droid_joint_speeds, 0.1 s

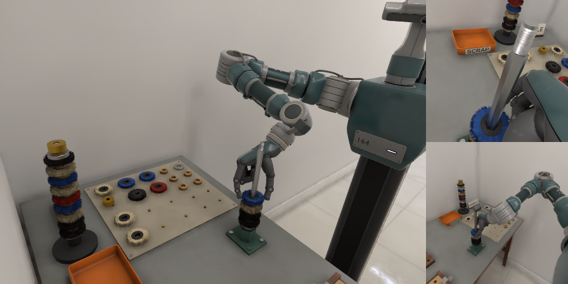R joints 105 52 -110 138 -134 84 -41, 474 -110 140, 27 33 -91, 77 -64 -1, 36, tips 15 9 124, 15 76 125, 6 45 63, -10 42 57, -22 41 52. Torso joints 596. Base. Camera 922 235 535, -60 -68 -43, -77 64 8

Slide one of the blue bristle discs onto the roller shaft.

[0.00, 0.00, 0.00, 0.00, 0.00, 0.00, 0.00, 0.78, -0.010, -0.039, 0.002, -0.003, 0.046, 0.010, 0.000, 0.000, 0.000, 0.001, 0.012, -0.001, 0.000, 0.000, 0.000, 0.000, 0.000, 0.000, 0.00]
